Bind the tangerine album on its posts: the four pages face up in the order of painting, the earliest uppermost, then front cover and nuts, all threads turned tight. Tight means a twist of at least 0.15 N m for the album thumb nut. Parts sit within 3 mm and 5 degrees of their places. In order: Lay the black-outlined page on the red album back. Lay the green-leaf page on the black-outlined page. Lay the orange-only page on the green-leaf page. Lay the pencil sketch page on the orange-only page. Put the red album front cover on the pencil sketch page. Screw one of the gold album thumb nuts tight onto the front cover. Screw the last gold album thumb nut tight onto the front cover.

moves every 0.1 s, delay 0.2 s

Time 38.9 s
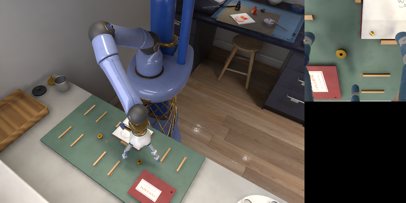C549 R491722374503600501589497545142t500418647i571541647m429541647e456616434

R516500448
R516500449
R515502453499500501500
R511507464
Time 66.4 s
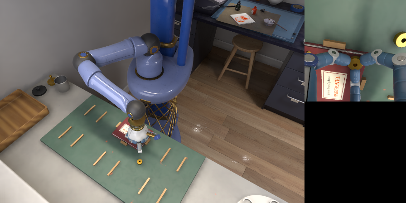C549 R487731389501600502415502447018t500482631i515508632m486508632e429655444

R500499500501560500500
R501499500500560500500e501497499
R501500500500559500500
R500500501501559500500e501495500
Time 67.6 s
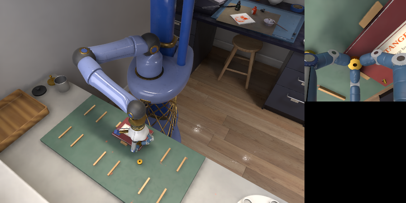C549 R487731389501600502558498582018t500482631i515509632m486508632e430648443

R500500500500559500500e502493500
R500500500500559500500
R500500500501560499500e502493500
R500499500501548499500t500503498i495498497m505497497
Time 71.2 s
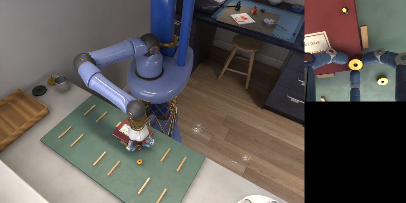C549 R487731389501600502532501405028t500478632i519511633m481511632e428657444

hold
R500500500501502501500t500503500i497498500m502499500
R500500501501505501500t500508500i492496500m507496500
R500501501500510500500t500501500i498499499m502499500
R500501500500517500500t500505497i492496495m507496496e499501501
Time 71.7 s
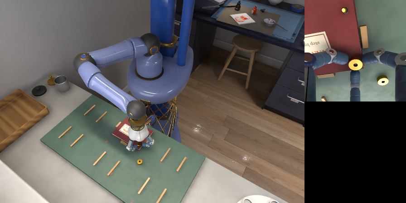C549 R487731389500600502530502404026t500479632i518510633m482510632e428657444

R500501500501534500500t500509493i487492488m513492489e500503499
R500500500501551500500t500513491i482490485m518489485
R500500501500560500500t500511493i483491487m517490487e500495501
R500500501500561500500m516490488e500496501
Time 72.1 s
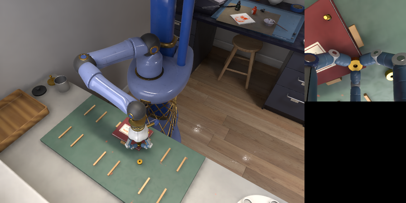C549 R487731389501600503481503402017t500484631i515507630m486509631e429657443

R500499500500561500500i483492489m515490489e500499500
R500499500500562500500
R500499501500561500500e500495501
R500499501500560500500e501496500
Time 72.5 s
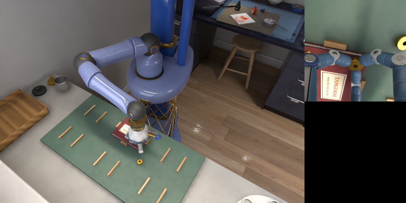C549 R487732389501600503411502454017t500484631i515507631m486509631e429655443

R500499501500561500500e500496501
R500499501500561500500e501495500
R500499501501561500500e501497499
R500499501501561500500
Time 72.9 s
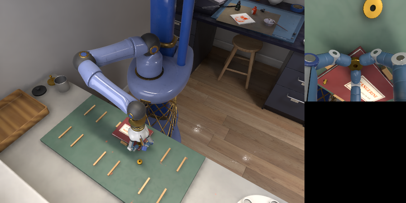C549 R487731389501600502405500530017t500484631i515507631m486509631e429654443

R500499501500561500500e501495500
R500499501500561501500
R500499501500561500500e501495500
R500499501500561500500i483494488
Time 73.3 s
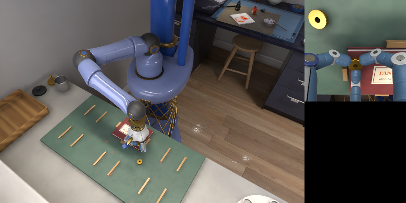C549 R487731389501600502464498593017t500483631i515507631m486509631e429652443

R500499501501561500500e502494499
R501499501501560500500
R501499501500551500500e501496500
R501499501500541500500
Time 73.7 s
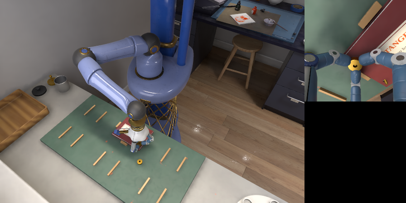C549 R487731389500600503559498580017t500483631i515507631m486509631e430649443

R500500501500531500500i482495488m514488489
R501500501500524500500
R501499501500521500500
R501499501501519500500e500499500
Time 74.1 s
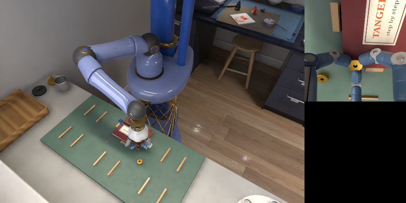C549 R487731389500600502590499543017t500483631i515506631m487510631e431647443

R501499500500515500500t500511492i483497488m513485487
R500499500500510500500i483499489
R500499501500507500500
R500499501500507500500
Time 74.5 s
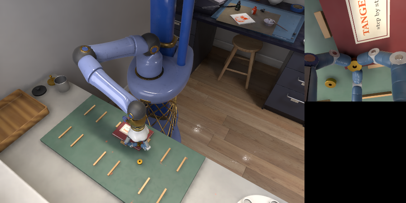C549 R487731389500600502597499523017t500484631i515504630m487512631e431647443

R501500500500507500500t500511493i482500490m512483487
R501500500500507500500
R500499500500507500500
R500499500500507500500i482502490m511482487
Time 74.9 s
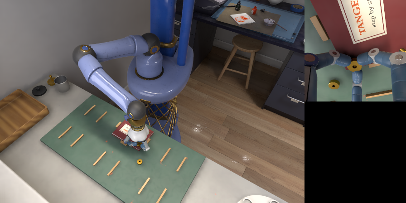C549 R487732390500600502599499514017t500484631i514504630m487512631e431646443

R500499500500507500500
R501499500500507500500
R501499500500508500500
R500499500501509500500e500502499
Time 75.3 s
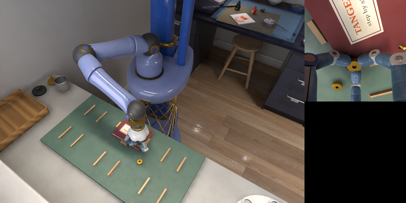C549 R487731390501600502600499503017t500483631i513506631m484510632e431645443

R500499500501513500500
R500499500500516500500
R501499500500514500500
R501499500500509500500
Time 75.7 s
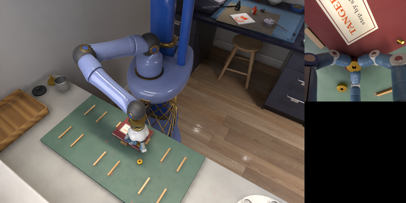C549 R487731390501600503599500488017t500483631i512506631m484510632e431645443

R500499500500506500500
R500499500500506500500
R500500500500499500500i485500491m514483486
hold
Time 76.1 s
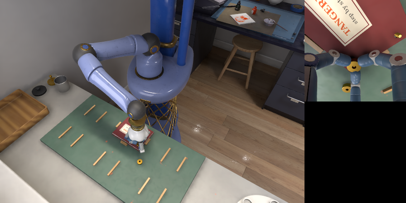C549 R487731390501600502597500476017t500483631i512506630m484510632e431644443

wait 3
R501499500t500507496i492498495m510489492
R501498500t500501499i498500499m502498499
Rt500499500i500501500m500500501
Rt500499500i501502500m499500500
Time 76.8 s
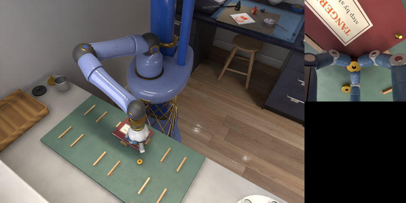C549 R487731390501600502598500478017t500483631i513506631m484509632e431644443

Rt500499499i501502499m498500499
Rt500498499i502502499m498500499
Rt500494499i507505500m494503499
Rt500492501i507505501m495503500
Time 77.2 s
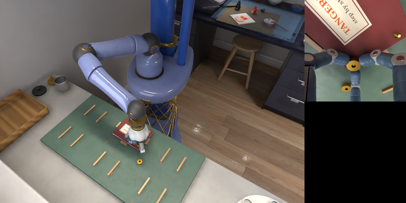C549 R487731390501600502598500478023t500480631i514508631m481511632e432644443

R499500501t500495502i506504502m497502501
hold
Rt500501501i502501501
Rt500501500
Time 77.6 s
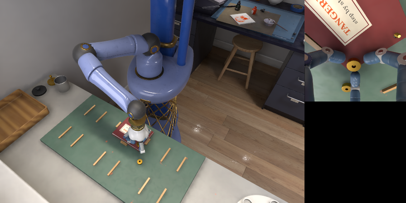C549 R487731390501600502597500478036t500473632i521512632m477513632e431644443

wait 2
R500498500
R500497500500499500500
R500496500500495500500
R500496500500489500500
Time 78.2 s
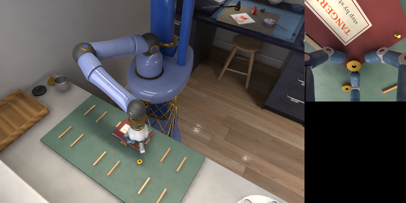C549 R487731390501600502598500478036t500474633i522513632m477513633e431644443

R500495499500479500500e498504501
R500494498500469500500e498504501
R500494498500459500500e499504500
R500494497499450500500e499504500
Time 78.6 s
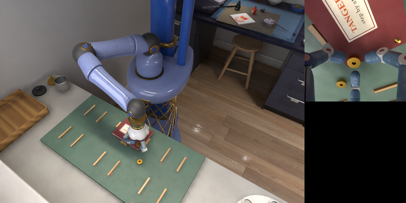C549 R487729390501600502600499501036t500474633i522513632m477513633e431644443

R500495495499446500500e499508498
R500495494500445500500e500507497
R500496493500444501500e501507496
R500497492499444501500e502507495
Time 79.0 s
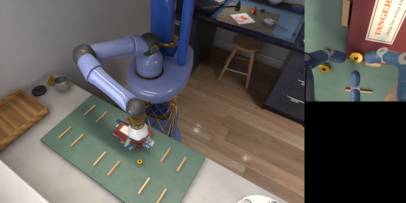C549 R487727388501600502574498567036t500474633i522513632m477513633e431646443

R500498490499445500500e502508495
R501499489499444500500e503507494
R500499489499444500500e503508494
R500499489500444500500e503508494
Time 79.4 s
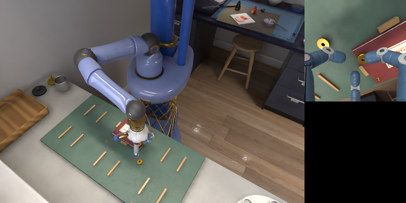C549 R487725384501600502501498600036t500474633i522513632m477513633e431649441

R500500489500445500500e504508493
R501500489499444500500e504506494
R501500489499444500500e504506494
R500500489499444500500e504507494
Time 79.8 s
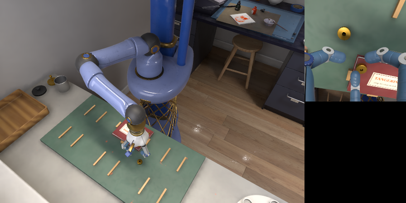C549 R487725379501600503428498569036t500474633i522513632m477513633e433653438

R500500490499444500500e504507494
R500501491499444500500e505506493
R500502491499444500500e503506496
R500503492499445500500e504505495
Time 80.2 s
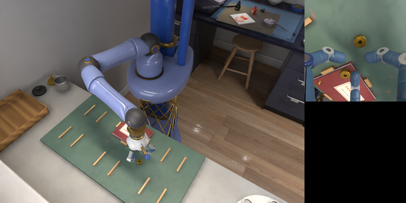C549 R488726374501600503402501483036t500474633i522513632m477513633e435656435

R500503492500444500500e504507495
R501503493500444500500e504506495
R500504495499444500500e503506496
R500504496499445500500e501504499
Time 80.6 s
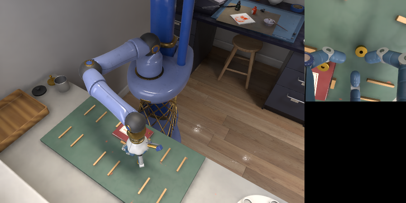C549 R488727371501600503438503422036t500474633i522513632m477513633e437658433

R500504496499445500500e501504499
R500503496500447500500e501504499
R500502497500454500500e501503499
R501503498500462500500
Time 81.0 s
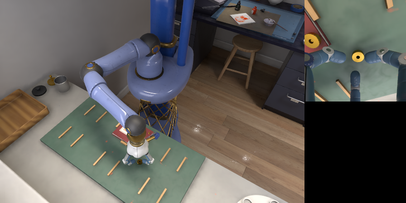C549 R488729369501600502522502403036t500474633i522513632m477513633e438661432

R500502499500474500500
R499501500500487500500
hold
hold
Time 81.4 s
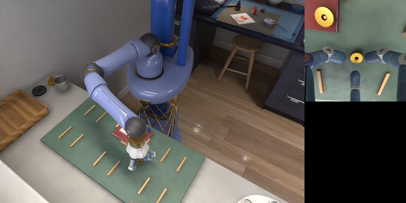C549 R488730369501600503558502419036t500474633i522513632m477513633e438661431

hold
R501505500499500500500
R503510499
R502512499
